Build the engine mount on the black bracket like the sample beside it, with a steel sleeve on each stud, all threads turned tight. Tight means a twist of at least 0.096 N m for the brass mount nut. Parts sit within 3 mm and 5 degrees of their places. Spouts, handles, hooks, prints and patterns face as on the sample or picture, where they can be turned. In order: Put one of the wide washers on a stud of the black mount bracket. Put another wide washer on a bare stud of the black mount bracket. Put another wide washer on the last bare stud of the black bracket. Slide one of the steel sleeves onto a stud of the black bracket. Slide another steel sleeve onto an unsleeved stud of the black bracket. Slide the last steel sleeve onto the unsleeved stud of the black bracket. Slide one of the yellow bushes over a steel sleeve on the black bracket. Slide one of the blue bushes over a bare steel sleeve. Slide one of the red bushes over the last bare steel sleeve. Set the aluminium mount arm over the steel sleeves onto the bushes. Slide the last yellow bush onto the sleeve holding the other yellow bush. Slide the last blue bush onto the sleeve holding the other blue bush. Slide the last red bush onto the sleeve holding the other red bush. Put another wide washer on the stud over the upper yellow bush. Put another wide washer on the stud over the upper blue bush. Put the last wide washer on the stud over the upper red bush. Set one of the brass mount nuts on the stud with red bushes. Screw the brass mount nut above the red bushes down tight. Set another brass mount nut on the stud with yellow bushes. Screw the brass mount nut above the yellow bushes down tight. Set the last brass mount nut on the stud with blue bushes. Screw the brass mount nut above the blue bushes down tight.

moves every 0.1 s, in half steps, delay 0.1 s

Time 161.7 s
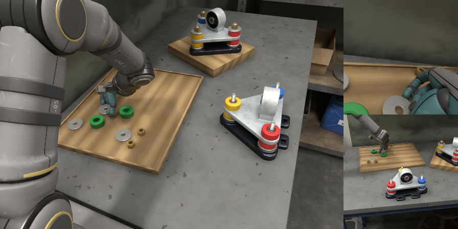C542 R444624397464591481452500588024t514514590i514564591m505537558e459528330

R501504498t499506499i501493498m500500498
hold
Rt499507499i501491498m500500497
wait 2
R501496498t499508499m500501498
R504486498
R517470497500502500500
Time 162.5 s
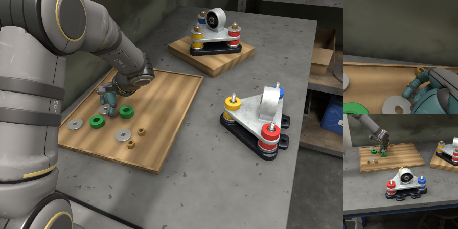C542 R444624396464591481452500588024t514514591i514564591m505537554e459528330

R533458494500506500500t500506498i501494498
R563456490500510500500t500503499i500497499
R588462485500514500500t501501500i500499501
R609466482500518500500t501498501i500500502m500499509
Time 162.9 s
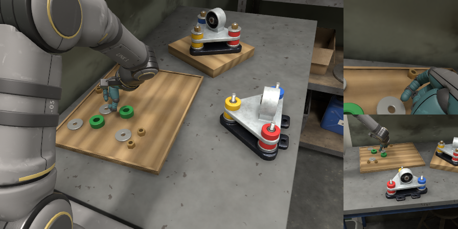C542 R448618395464591482455500589015t513520589i514557590m505538553e459525326

R584478487500514500500t501502501i500497502
R546488493t500504501i500496501
R511498498i500495500
Rt500504500i501495500
